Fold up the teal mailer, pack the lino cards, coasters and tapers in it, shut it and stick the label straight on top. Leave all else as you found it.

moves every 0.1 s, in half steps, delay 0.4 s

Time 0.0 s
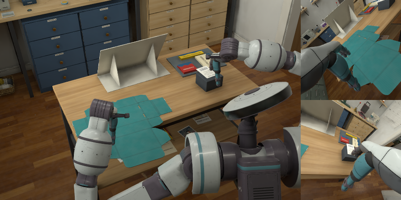C538 R577757633500600500495500600119t521486652i530630654m506630655e691729591 L449775548500600499505499400119t521514652i530370654m506370654e430801445

hold
R500496500e501506502 L500496500
R500486500e492518507 L500488500e499494504
R499474498e488520508 L500476500e501486508
R499464498e487510507 L500466500e500474506
R500454500502500499500e487498505 L499456498e498464507
R500448500e484492503 L499446498e495458510
R500442500e482486504 L500442500502500499500e493452511
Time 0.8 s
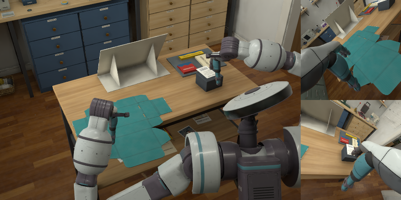C538 R577754632500600500494500600119t521486652i530630654m506630655e689731592 L449772548500600500505500400119t521514652i530370654m506370654e430799447

R500454500e486484503 L501454502e496460506
R500464500e491484499 L500462500e499466504
R498458501e489480500 L500458500e498462507
R500456500e489476500 L500458500e498460505
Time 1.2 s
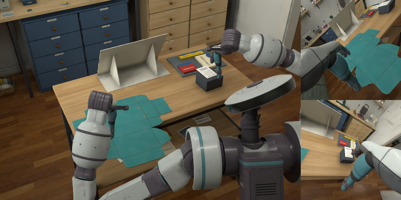C538 R577742632500600501494499600119t521486652i530630654m506630655e686729593 L449761548500600500505500400119t521514652i530370654m506370654e429790449

R500462500e491478499 L502462499e498464505
R500464500e493480498 L502464499e498466505
R500466500e493480498 L500464500e499468504
R500464500e493478498 L500462500e499466504
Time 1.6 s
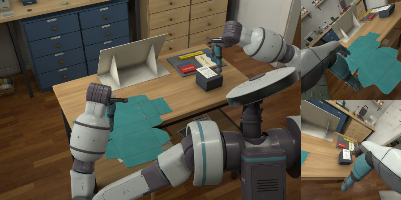C538 R577733632500600501494499600119t521486652i530630654m506630655e684725592 L449752548500600500505500400119t521514652i530370654m506370654e428782450

R500460500e493476498 L500462500e499466504
R500462500e493478498 L500464500e499466504
R500464500e490480497 L500464500e499466504
R498464501e490478497 L500462500e499466504
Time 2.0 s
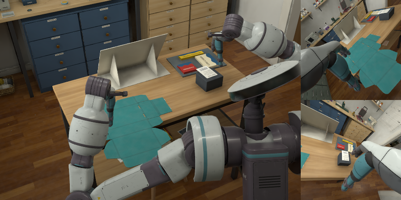C538 R577726632500600501495499600119t521486652i530630654m506630655e682721592 L449744548500600500505500400119t521514652i530370654m506370654e428775451

R500460500e490478497 L498460501e499464504
R500462500e490480495 L498462501e501464504
R500462500e490480495 L500460500e501464504
R500466500e487484494 L502464499e503466503
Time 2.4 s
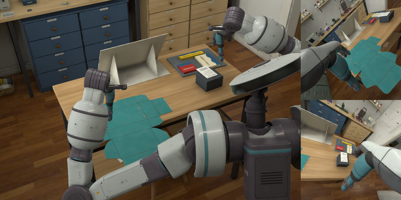C538 R577717632500600501494499600119t521486652i530630654m506630655e680716592 L449736548500600500505500400119t521514652i530370654m506370654e428768452

R500476500e489492493 L500474500e506472500
R499490503e487506494 L501486502498500501500e506484500
R499502503e487518498 L501498502
hold
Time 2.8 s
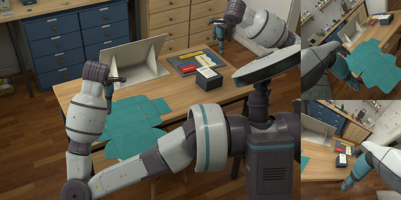C538 R577709632500600501495499600119t521486652i530630654m506630655e678712591 L449728548500600500505500400119t521514652i530370654m506370654e428760452

hold
R500494500500500500500
hold
B499500502
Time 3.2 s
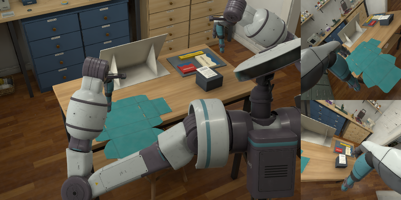C538 R577709633500600500495500600119t521486652i530630654m506630655e676714590 L449727548500600499505499400119t521514652i530370654m506370654e429758452

B497501511
R499498498 B493502526
B489503543
B486504556
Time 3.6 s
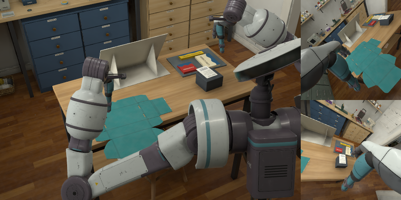C538 R577708633500600500494500600119t521486652i530630654m506630655e676714590 L449727548500600499506499400119t521514652i530370654m506370654e429758452

B483505565
B482506569
B482505569
B483505565
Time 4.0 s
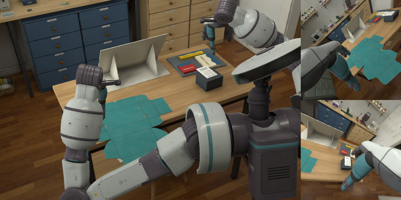C538 R556709626500600500483500599119t521486652i530630654m506630655e659714595 L439727528500600499517499401119t521514652i530370654m506370654e430758430

B485504556
B489503543
B493502528
B497501512
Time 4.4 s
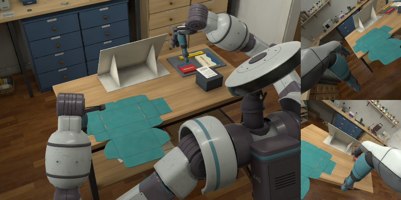C538 R521708607500600500464500593119t521486652i530630654m506630655e628714598 L426727487500600500536500407119t521514652i530370654m506370654e437758390

hold
hold
hold
hold
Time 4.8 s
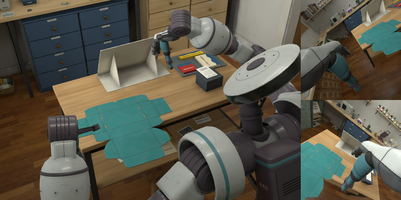C538 R506708596500600501455499589119t521486652i530630654m506630655e614714597 L423727468500600500545500411119t521514652i530370654m506370654e443758373

L499500496
hold
hold
hold
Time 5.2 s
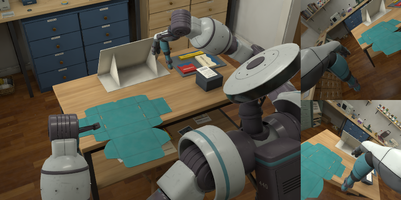C538 R507708598500600500456500590119t521486652i530630654m506630655e615714598 L423727469500600499545499410119t521514652i530370654m506370654e442758374

Rt506503501i500503499m500501500
Rt542529502i502516493m500510499
Rt570565487i505533481m500527494
Rt566598462i507541470m500545482
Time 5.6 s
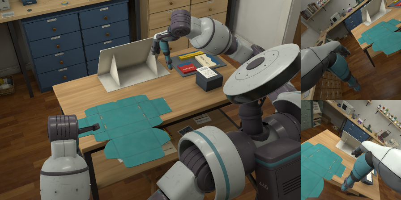C538 R507708597500600500455500590119t521486652i530630654m506630655e614714597 L423727469500600499545499411119t521514652i530370654m506370654e443758373

Rt520608443i505528477m501541479
Rt484580452i503515485m501529480
Ri501507492m500514487
Rt486514492m500508492
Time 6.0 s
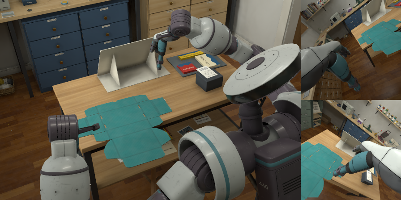C538 R507708597500600501456500590093t592545641i534659638m506658648e614714597 L423727469500600499545499411119t521514652i530370654m506370654e442758373

Rt491505498i501505494
Rt494503500
Rt495503499i501505495 L499502503
Ri501506493 L497506503499502498500
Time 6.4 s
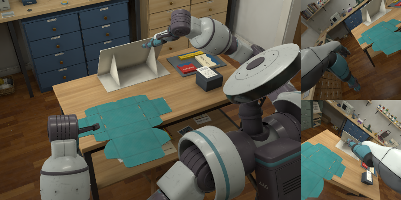C538 R507708597500600500456500590035t578624593i537671627m506688627e614714597 L423727469500600499545499411119t521514652i530370654m506370654e442758373

L496512506499504496500e501510508
Rt501500499 L494516508501506496500e502518516
Ri500500499 L492518513501508496500e502520516
Rt500500499 L491524518500510494500e502520516
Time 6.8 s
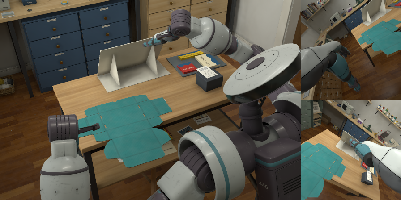C538 R507708597500600500455500590034t573628592i537674624m506690625e614714597 L423727469501600499544499410119t521514652i530370654m506370654e443758373

Rt499500500 L490528520502512493500e503522520
Ri500505494 L492532524502514493500e503528527
L492536531501516491500e502530531
L492540537501518491500e503532537
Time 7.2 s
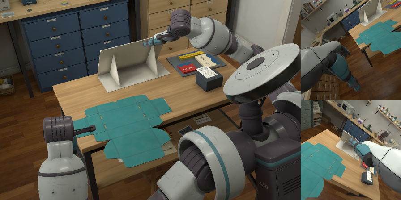C538 R507708597500600501455500590033t573628591i537673625m506690625e614714597 L421731472505600499539497408119t521514652i530370654m506370654e443762377

Ri500500499 L491546541503520490500e504536541
Ri500500499 L496548548503522490500e503538545
Ri500500499 L500550555503524490500e502536552
Ri501505494 L503550563505526490500e504536558
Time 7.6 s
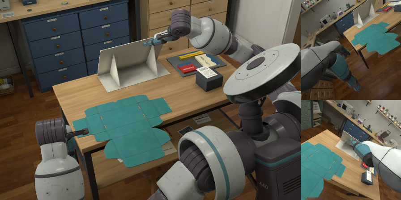C538 R507708597500600501455500590034t572628592i537675623m506690625e614713597 L420739478511599499527496404119t521514652i530370654m506370654e443768383

L506552570505528490500e503536563
L512554576506528492500e504534566
L517554583507530491500e504534573
Ri500500499 L523550589508532493500e505530579
